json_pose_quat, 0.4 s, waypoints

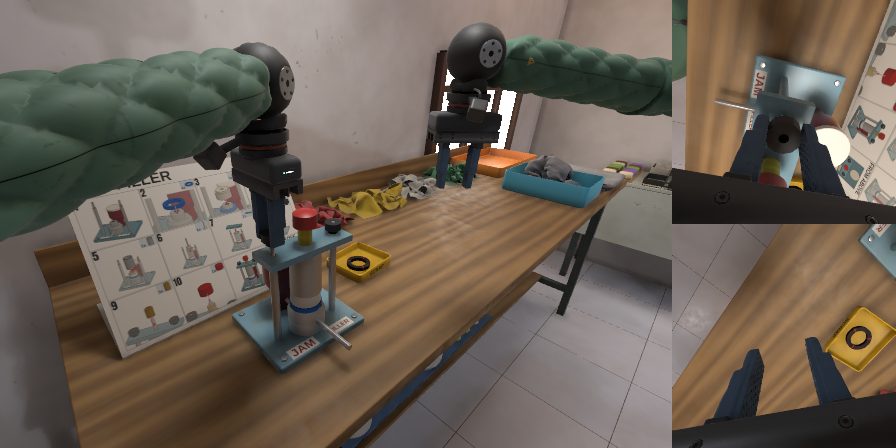R 627 -250 261, 0 0 -100, 62 79 0, 39. L 727 83 219, -1 0 -100, 100 1 -1, 28. Base. Camera 330 309 443, 68 -61 -42, -66 -75 2
{"right": {"position": [0.627, -0.250, 0.261], "rotation": [0.003, -0.326, -0.945, -0.001], "gripper": 0.039}, "left": {"position": [0.727, 0.083, 0.219], "rotation": [0.002, -0.703, -0.711, 0.003], "gripper": 0.028}, "base": [0.000, 0.000, 0.000]}

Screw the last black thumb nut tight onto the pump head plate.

{"right": {"position": [0.628, -0.250, 0.261]}, "left": {"position": [0.725, 0.084, 0.217], "rotation": [0.001, -0.703, -0.711, 0.003], "gripper": 0.018}}
